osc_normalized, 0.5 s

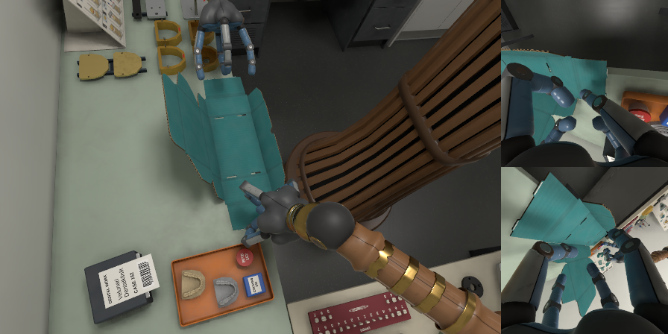R 611 -190 961, -1 82 -57, -1 57 82, 32, tips 0 -31 178, 74 0 189, 0 20 179, -75 0 189. L 590 228 896, 21 -38 -90, -61 67 -43, 15, tips 0 0 179, 35 0 132, 0 -34 132, -34 0 132. Base. Camera 744 397 1624, -19 -37 -91, -97 20 12

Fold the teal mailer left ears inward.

[-0.003, 0.017, -0.246, 0.000, 0.000, 0.000, 0.66, 0.000, -0.018, 0.015, 0.127, 0.000, -0.033, 0.000, 0.000, 0.000, -0.125, 0.000, -0.033, 0.000, 0.002, 0.000, 0.000, 0.000, 0.000, 0.85, 0.000, 0.000, 0.000, 0.000, 0.000, 0.000, 0.000, 0.000, 0.000, 0.000, 0.000, 0.000, 0.000, 0.000, 0.000]
